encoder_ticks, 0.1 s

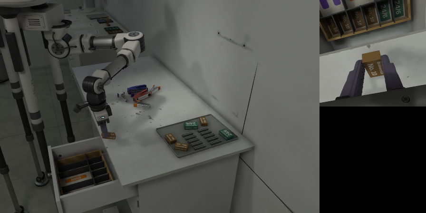R joints -6 94 98 119 95 85 39, 514 -331 220, 9 4 -100, -46 89 -1, 29. Torso joints 607. Base. Camera 843 -1331 942, -8 86 -50, 100 9 0
1982,3119,3167,3405,3123,3012,2493,29,607,0,0,2048

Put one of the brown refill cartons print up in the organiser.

2028,3078,3178,3418,3128,2983,2416,26,607,0,0,2048
